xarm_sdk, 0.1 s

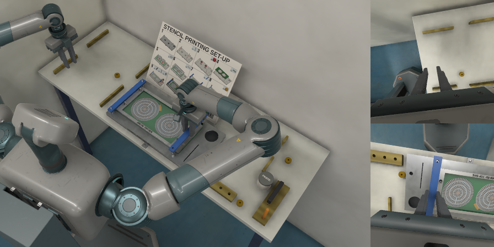R 530 -182 85, 0 -1 -100, 19 98 -1, 23. L 566 430 159, 0 0 -100, 98 -19 0, 29. Base. Camera -203 -545 1339, 50 26 -83, 46 -89 0
right.set_servo_cartesian([530.2, -181.5, 85.1, -179.6, 0.3, 169.1])
right.set_gripper_position(155)
left.set_servo_cartesian([566.3, 429.8, 158.6, 180.0, 0.1, 78.9])
left.set_gripper_position(193)
base.move(0.0, 0.0, 0.0)

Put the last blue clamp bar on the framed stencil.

right.set_servo_cartesian([530.0, -180.4, 84.4, -179.9, 0.0, 169.1])
right.set_gripper_position(102)
base.move(0.0, -0.1, 0.0)
